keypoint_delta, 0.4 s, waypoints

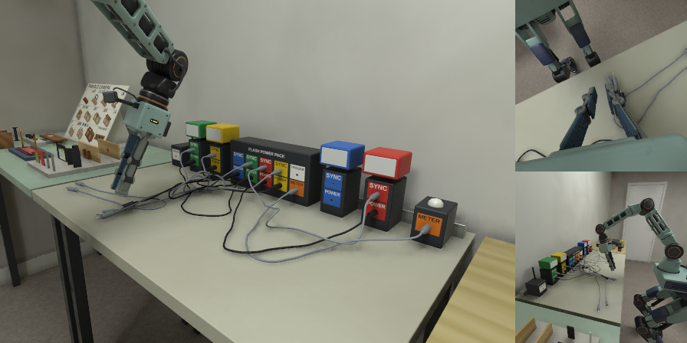R -293 230 699, -35 91 -22, -59 -3 81, 22. Base. Camera 312, 0 27 96, 100 -2 0

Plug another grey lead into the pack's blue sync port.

R457513516521499485509502474 B500500500
